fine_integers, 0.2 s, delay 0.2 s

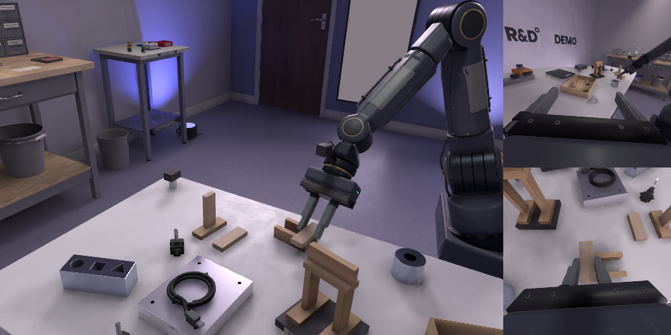R 377 -521 42, 63 -21 -74, -32 -95 0, 27. L 386 175 185, 45 -89 -7, -89 -45 0, 110. Base. Camera 1036 -404 493, -84 -32 -43, -37 93 3
37651,-52079,4233,27956,-4533,10700,2734,38647,17481,18531,16062,-9917,14963,11000,0,0,0

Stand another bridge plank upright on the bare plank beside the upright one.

37606,-52076,4660,27959,-4535,10699,2109,38649,17478,18529,16053,-9919,14970,11000,-2,13,0
